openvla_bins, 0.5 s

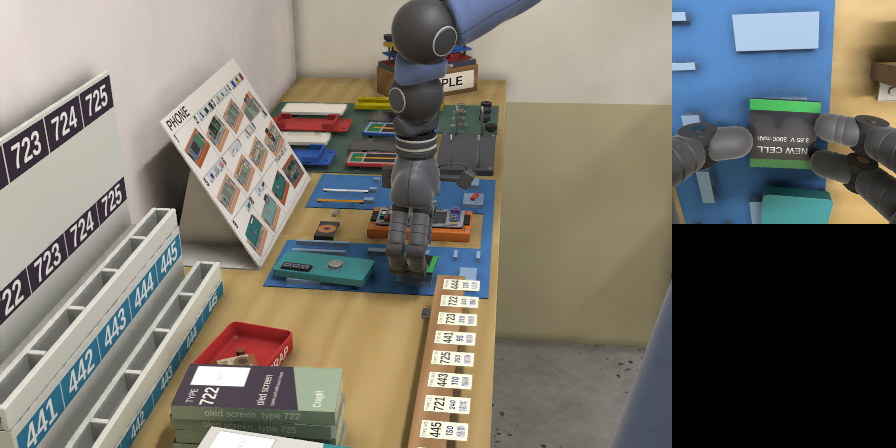R 121 59 1377, 3 91 41, -27 41 -87, 44, tips 0 -35 158, 15 32 160, -15 32 160. Camera 657, -4 -91 -41

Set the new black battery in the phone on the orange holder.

141 85 178 129 120 124 49 128 128 128 128 128 128 128 128 128
